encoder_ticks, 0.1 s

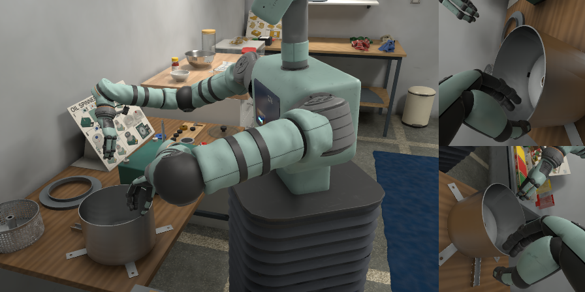R joints 42 50 -17 82 125 -105 -55, 525 -280 962, 30 7 -95, -24 97 0, 24, tips 13 21 104, 20 58 105, 5 58 105. L joints 84 31 -93 111 51 -76 78, 440 -28 907, 30 22 -93, -60 80 0, 24, tips 13 -21 104, 20 -58 105, 6 -58 105. Torso joints 285. Base. Camera 411 844 1501, -20 -88 -43, -97 23 -1
2522,2617,1859,2977,3475,851,1417,24,13,21,104,20,58,105,5,58,105,3001,2405,988,3310,2633,1185,2930,24,13,-21,104,20,-58,105,6,-58,105,285,0,0,2048

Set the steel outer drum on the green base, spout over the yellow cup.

2588,2535,1829,2892,3473,803,1347,24,13,21,104,20,57,105,5,58,105,3001,2405,988,3310,2632,1186,2930,24,13,-21,105,20,-57,106,5,-57,105,286,0,0,2048
